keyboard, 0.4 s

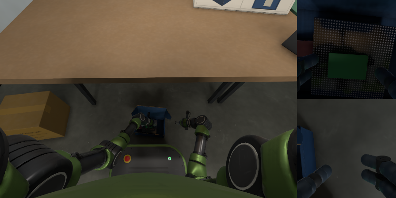R 260 903 298, 3 96 27, 99 0 -10, 40, tips 0 -29 145, 12 28 146, -12 28 146. L 3 1042 331, 1 99 13, 99 0 -11, 82, tips 0 48 146, 12 -46 147, -12 -56 147. Base. Head 0 60. Camera 1111, 0 87 50, 100 0 0

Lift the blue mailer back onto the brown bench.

R> a66 f52 s3 k1 x1 L> a57 r32 s9 i6 l1 x26 thumb 0 -15 0 index 0 15 0 middle 0 14 0
